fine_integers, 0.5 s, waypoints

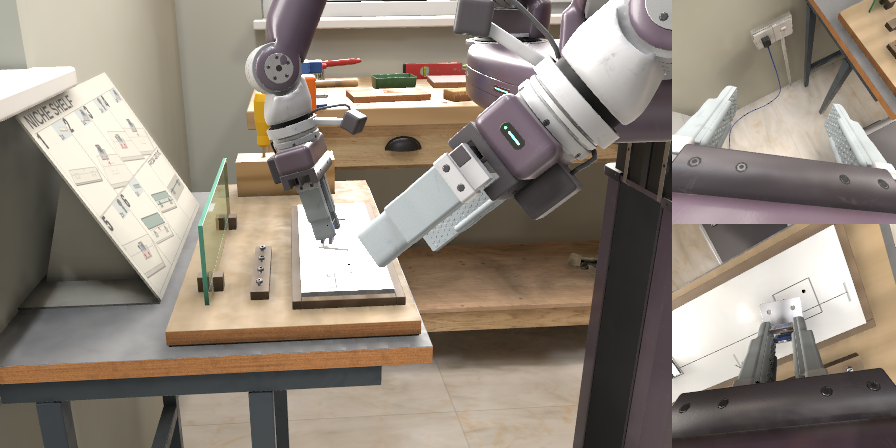R 377 40 875, -29 8 -95, 27 96 0, 21. L 341 452 1016, 67 -25 -69, -55 -80 -24, 94. Base. Camera 435 901 1190, -8 -94 -34, -100 9 -1
37681,4018,87462,-3939,-28144,-590,2128,34133,45178,101615,27141,-9846,12255,9400,0,0,0

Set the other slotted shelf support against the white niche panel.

36982,6754,85808,-269,-28146,-115,0,34136,45176,101615,27126,-9845,12262,9400,-1,-2,0
